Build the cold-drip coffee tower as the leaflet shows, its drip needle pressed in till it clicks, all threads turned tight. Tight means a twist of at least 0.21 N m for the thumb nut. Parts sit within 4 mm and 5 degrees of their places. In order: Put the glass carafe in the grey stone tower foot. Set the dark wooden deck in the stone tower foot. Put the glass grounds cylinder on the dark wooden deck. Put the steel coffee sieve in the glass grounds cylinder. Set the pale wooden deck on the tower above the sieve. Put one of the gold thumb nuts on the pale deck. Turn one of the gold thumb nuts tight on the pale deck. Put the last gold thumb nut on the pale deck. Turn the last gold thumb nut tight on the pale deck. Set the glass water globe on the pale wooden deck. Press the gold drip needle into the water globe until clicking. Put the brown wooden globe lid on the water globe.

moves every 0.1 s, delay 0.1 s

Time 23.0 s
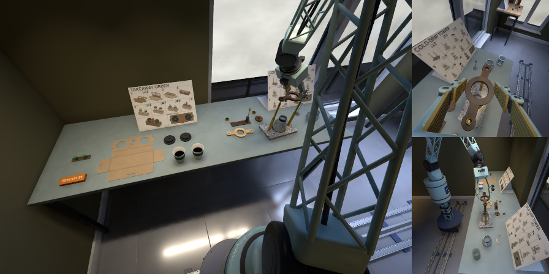C549 R630635453552579533554500416086e571474355

R500510500500500501500
R500510500
R500510500
R499509500
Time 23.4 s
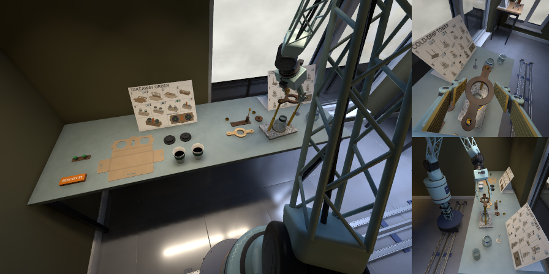C549 R630639453552579533554500416086e572476357

R500508500
R500505500
hold
R500501500
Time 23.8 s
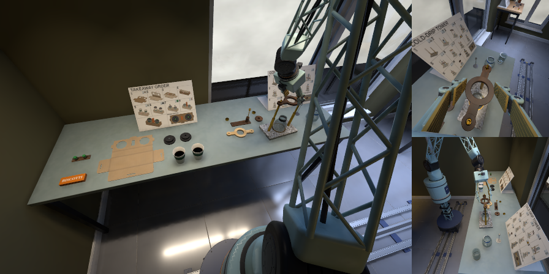C549 R630642453552579533554500416086e572478359

hold
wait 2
R499510500
R499521500
R500529500
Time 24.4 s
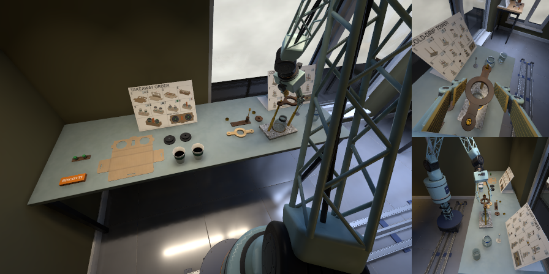C549 R629643453551579533554500416086e573479360

R500529499
R500528500
R499530500
R499529500
